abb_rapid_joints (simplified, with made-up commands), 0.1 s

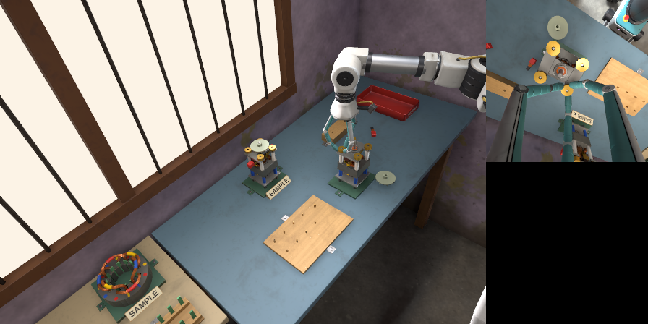R joints 102 52 -93 81 -86 95 121, 595 -291 170, -1 0 -100, 3 100 0, 17, tips 0 -14 197, 13 4 198, -14 11 199. Torso joints 313. Base. Camera 95 497 1004, 59 -43 -68, -69 -71 -15
MoveAbsJ [101.6,52.1,-92.6,80.7,-85.9,94.7,120.6], v10, fine, tool0;
g_MoveTo 17.4;
Set_thumb [0.0,-13.8,197.3];
Set_index [13.2,4.3,197.6];
Set_middle [-13.7,11.2,199.0];
Set_torso [312.9];
Set_base [0.0,0.0,0.0];

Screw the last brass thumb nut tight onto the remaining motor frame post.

MoveAbsJ [101.9,52.1,-92.8,80.7,-86.1,94.5,130.1], v20, fine, tool0;
g_MoveTo 20.6;
Set_thumb [1.0,5.0,190.4];
Set_index [-21.2,7.6,184.6];
Set_middle [7.1,-23.1,183.0];
Set_base [0.1,-0.1,0.0];
